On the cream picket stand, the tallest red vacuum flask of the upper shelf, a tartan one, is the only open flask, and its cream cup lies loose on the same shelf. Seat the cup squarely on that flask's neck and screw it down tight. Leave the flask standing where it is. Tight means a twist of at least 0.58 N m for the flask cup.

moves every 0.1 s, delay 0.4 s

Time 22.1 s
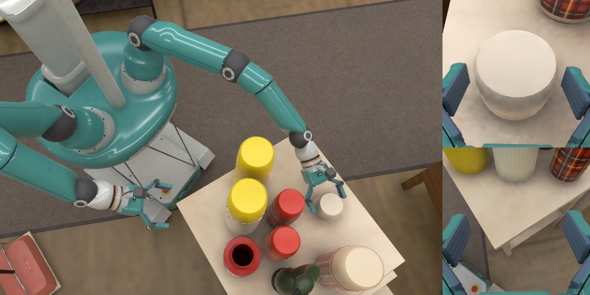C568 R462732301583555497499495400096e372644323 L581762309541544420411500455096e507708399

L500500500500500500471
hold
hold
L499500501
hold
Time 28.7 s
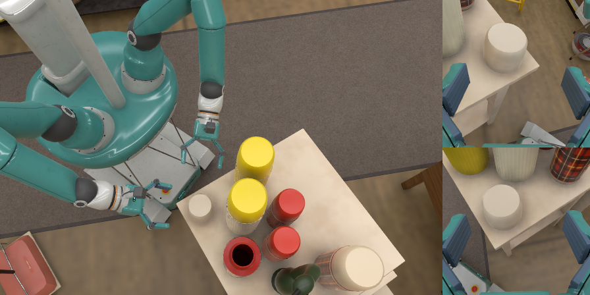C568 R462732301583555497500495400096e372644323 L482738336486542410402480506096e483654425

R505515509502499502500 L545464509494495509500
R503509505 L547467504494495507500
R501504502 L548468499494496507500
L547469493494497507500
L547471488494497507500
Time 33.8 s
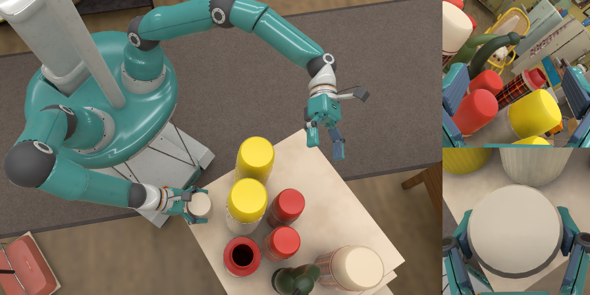C568 R484755306579562500500500400076e403659307 L557679321495500400428431503096e500673419

R502451494501508501500
R502450493500508501500
R500449493500509500500
R499447492499510500500
R500446491499510500500
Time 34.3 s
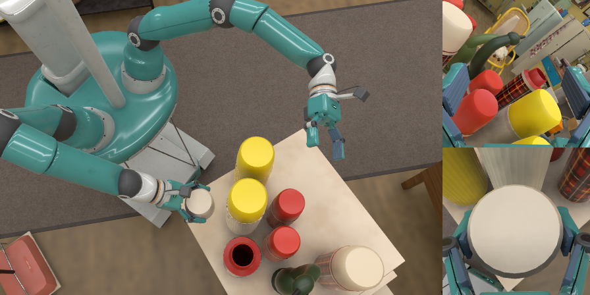C568 R486731303577563491488501401076e390647319 L557679321495500400428431503096e500673419

R501446491499510499500
R504446492500511499500
R507447492500512499500
R513453490499512499500
R517463487499512499500
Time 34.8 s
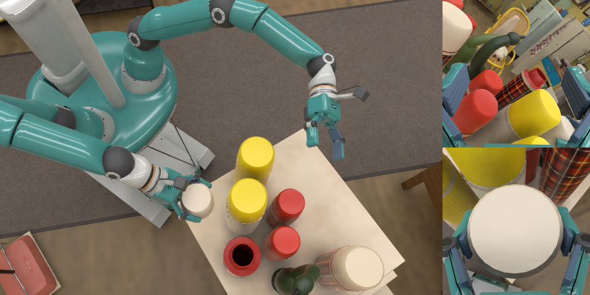C568 R486703298574564477471500404076e378642328 L557679321495500400428431503096e500673419

R519477482499509499500
R518490481499505499500
R511498487500502499500
R503500495500501499500
hold
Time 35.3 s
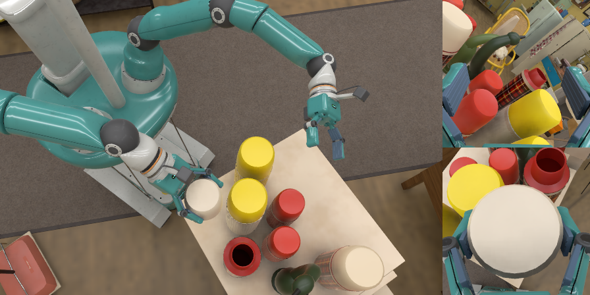C568 R492678293568562462451500413076e381641330 L557679321495500400428431503096e500673419

hold
hold
hold
R507500491
R514500481
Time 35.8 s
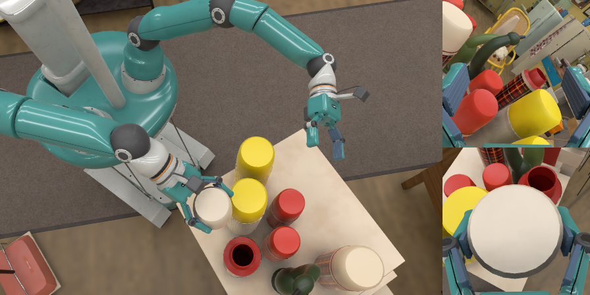C568 R496677288568562460449500414076e387642329 L557679321495500400428431503096e500673419

R518502474
R519502472
R519502472
R519504472
R518508474
R516511478
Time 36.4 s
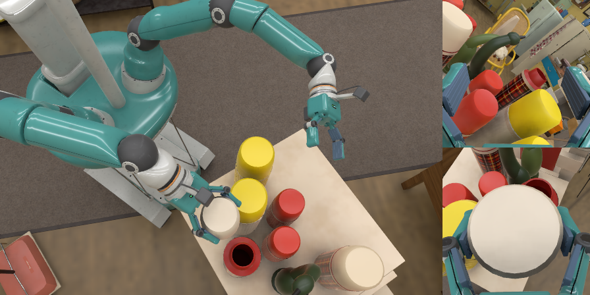C568 R501677281567562460449500414076e393644326 L557679321495500400428431503096e500673419

R510516486
R505519493
R501521497
R500520499
R499518501
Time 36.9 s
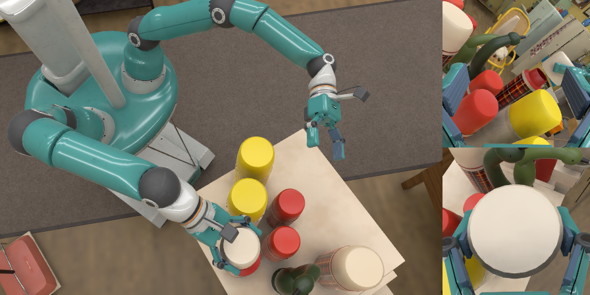C568 R511680267567562460449500414076e407651320 L557679321495500400428431503096e500673419

R499514502
R499511501
R499509500
R499506500
hold
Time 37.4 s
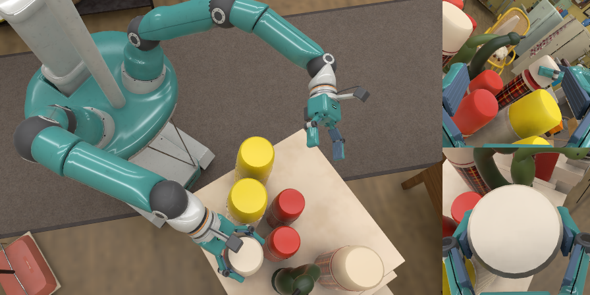C568 R513690265568562460449500414076e408653318 L557679321495500400428431503096e500673419

hold
R500508500
R500511499501501502500
R500512499501508502500
R499513498501515502500
R499513497501519502500
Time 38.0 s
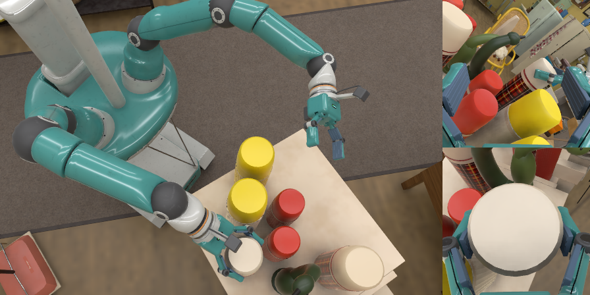C568 R513693265568561460449500414076e408653318 L557679321495500400428431503096e500673419

R499512497502520502500
R498512497502520502500
R498512497502520502500
R498512497501520502500
R498512498501520502500
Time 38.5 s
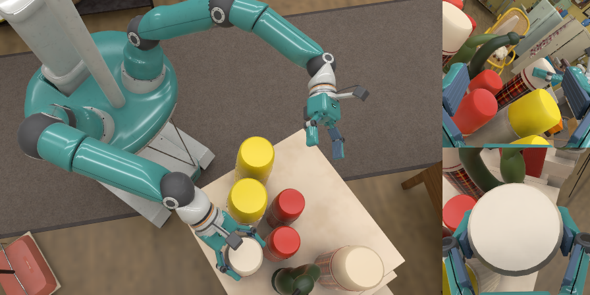C568 R513693265560561448435500424076e411653320 L557678322495500400428431503096e500673419

R498512497501521501500
R497512497501521501500
R498512498501520501500
R498512498501520501500
R498512498501520501500
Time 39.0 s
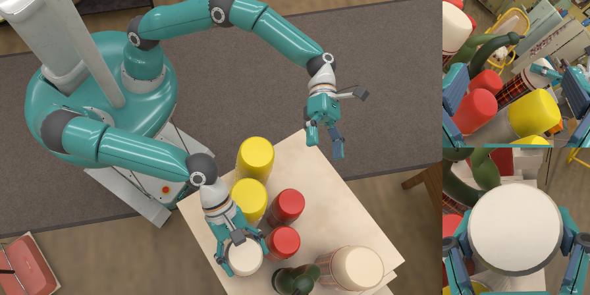C568 R512693264539561431413500451076e420657323 L557678322495500400428431503096e500673419

R497511498502519501500
R497507499501512501500
R497502500500505500520
hold
R498501500
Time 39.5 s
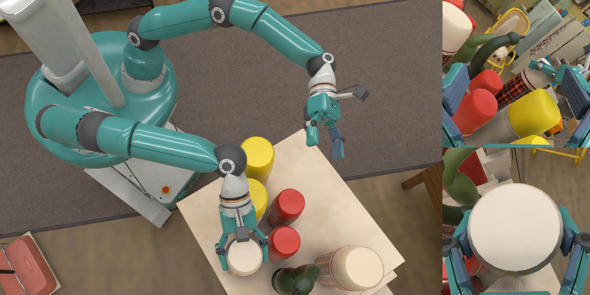C568 R511693264513561422401500484076e435667327 L557678322495500400428431503096e500673419

hold
hold
hold
hold
hold
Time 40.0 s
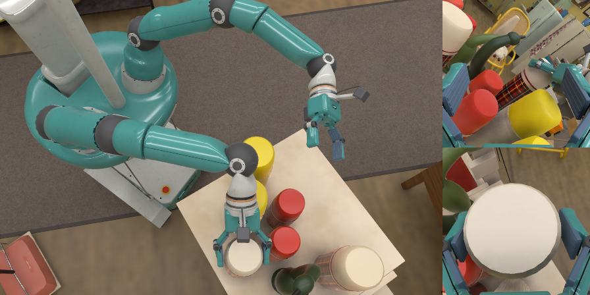C568 R510694264505561421400500494091e440672329 L557679321495500400428431503096e500673419

R500500500500492500500
R501500500500485500500
R499499500500481500500
R500500501501481500500
R501500502501481500500
R502501501500481500500
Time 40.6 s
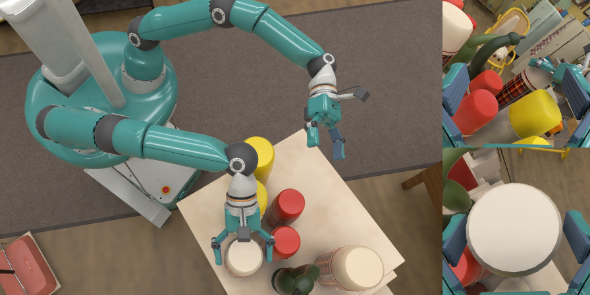C568 R511693264508561421400500490096e438670328 L558679321495500400428431503096e500673419

R501500501500481500500
R501500502500481500500
R501501502501481500500
R501501502501481500500
R500501501500481500500
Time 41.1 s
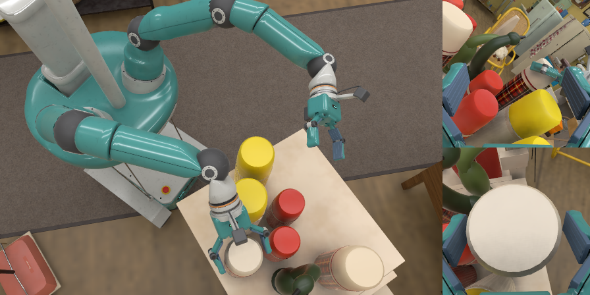C568 R512693264533561429410500457096e423658324 L557679321495500400428431503096e500673419

R500501502500481499500
R500500502500481499500
R500500502500482500500
R500500501500488500500
hold
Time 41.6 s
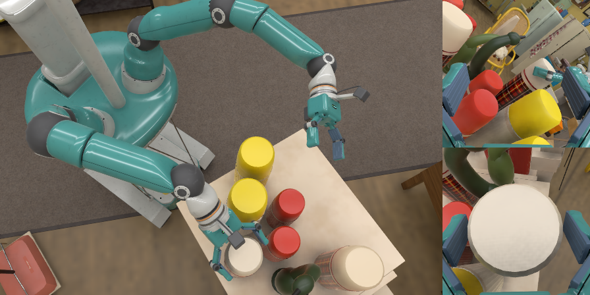C568 R512693264556562444430499429096e412654321 L557679321495500400428431503096e500673419

hold
hold
hold
hold
R500501500
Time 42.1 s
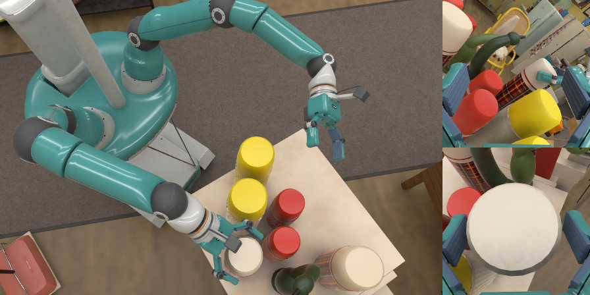C568 R513693265568562460449500414096e408653318 L557679321495500400428431503096e500673419

R501502500500500500471
hold
hold
hold
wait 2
R500502500
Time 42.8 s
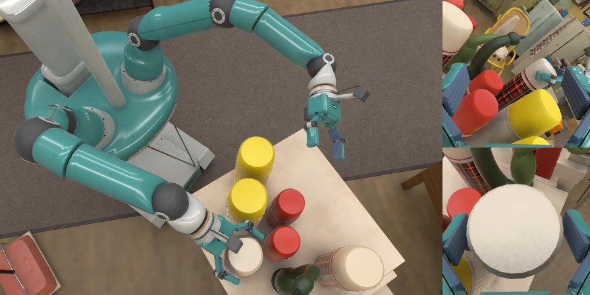C568 R513693265568562460449500414091e408654317 L557679321495500400428431503096e500673419

R500506500
R501511499501502501500
R500512499501508502500
R500513499501515502500
R499513498501519502500
R499513498501519502500
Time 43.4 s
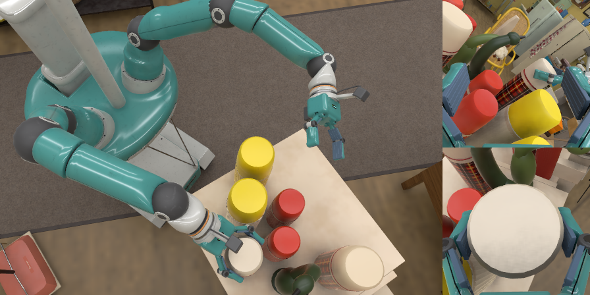C568 R513693265568561460449500414080e408654317 L557678321495500400428431503096e500673419

R499512498501519501500
R499512498501520501500
R499512498501520501500
R499512499501520501500
R499512499501520501500
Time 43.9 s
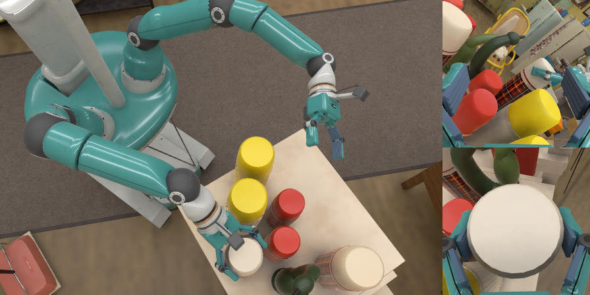C568 R513693264556561445430500429080e413654320 L557678322495500400428431503096e500673419

R499512499501520501500
R499512499501520501500
R499512499501520501500
R499512499501519501500
R499512500501518501500
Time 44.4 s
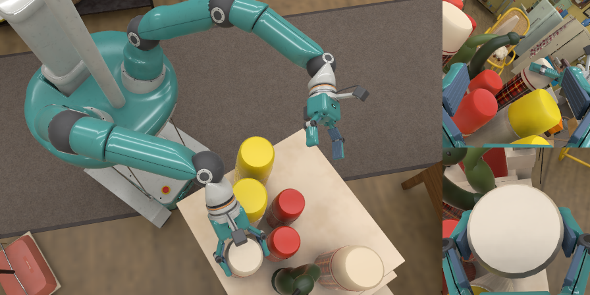C568 R512693264534561429409500457080e423659324 L557678322495500400428431503096e500673419

R499512500501512501500
hold
hold
hold
R500507500
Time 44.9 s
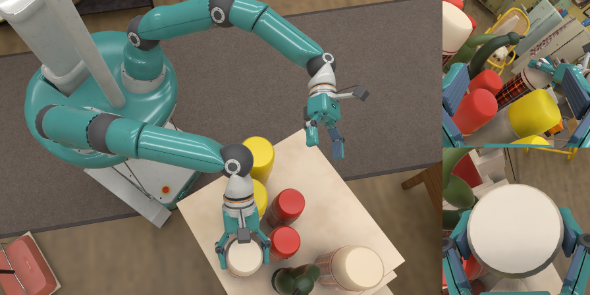C568 R511694264508562422400500490080e439671328 L557678322495500400428431503096e500673419

R499502501500500500516
R499501501
hold
hold
hold
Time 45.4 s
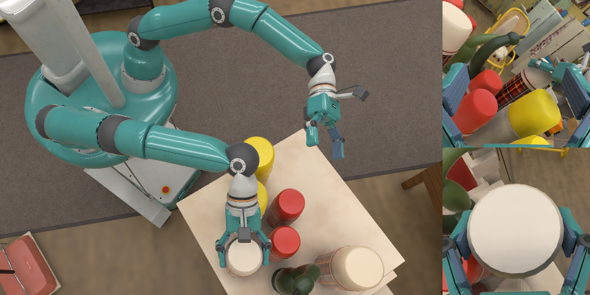C568 R511694264505562421400500494080e441673329 L557678321495500400428431503096e500673419

hold
R499500500500499500500
R500500500500493500500
R501500500500485500500
R500500501500482500500
